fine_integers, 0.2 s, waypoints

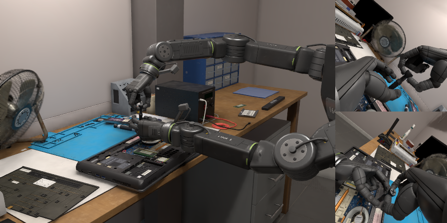R 665 -242 134, 2 6 -100, 80 59 5, 3, tips 18 27 89, 16 48 90, 5 38 53, -9 36 47, -18 35 43. L 662 -235 110, 23 -97 0, -97 -23 0, 23, tips 13 -22 105, 20 -57 106, 5 -57 105, -8 -34 55, -18 -33 50. Camera 730 846 450, -14 -95 -28, -99 14 0
66464,-24184,13445,-14062,-27956,-1030,283,1792,2733,8942,1617,4801,9033,532,3752,5294,-879,3638,4716,-1823,3475,4250,66194,-23501,11011,13717,-10918,13807,2277,1290,-2182,10488,1961,-5736,10559,501,-5702,10519,-833,-3387,5546,-1799,-3289,4989

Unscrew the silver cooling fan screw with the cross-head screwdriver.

66496,-24036,12920,-7173,-30228,-1220,0,1684,4012,8467,1778,3587,8399,531,3756,5289,-909,3576,4675,-1760,3401,4311,66234,-23483,10986,13710,-10913,13804,2321,1279,-2190,10489,1956,-5655,10555,498,-5637,10523,-844,-3455,5507,-1780,-3290,5001
